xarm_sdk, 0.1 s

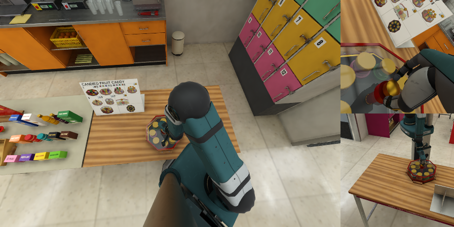R 130 397 126, 0 0 -100, 21 98 0, 21, tips 13 22 124, 18 71 125, 6 45 70. Base. Head 40 66. Camera -14 212 927, 31 26 -91, 64 -77 0
arm.set_servo_cartesian([130.0, 397.0, 125.8, -180.0, -0.1, 167.7])
arm.set_gripper_position(188)
arm.move_thumb(13.3, 21.9, 124.5)
arm.move_index(17.5, 71.4, 125.5)
arm.move_middle(6.4, 45.0, 69.9)
base.move(0.0, 0.0, 0.0)
head.move(40.1, 65.9)

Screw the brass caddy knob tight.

arm.set_servo_cartesian([130.1, 397.1, 125.8, -179.9, -0.1, 167.7])
arm.set_gripper_position(115)
arm.move_thumb(-2.7, 28.5, 124.6)
arm.move_index(32.3, 64.8, 125.6)
arm.move_middle(6.4, 45.0, 70.0)
base.move(0.1, 0.0, 0.0)
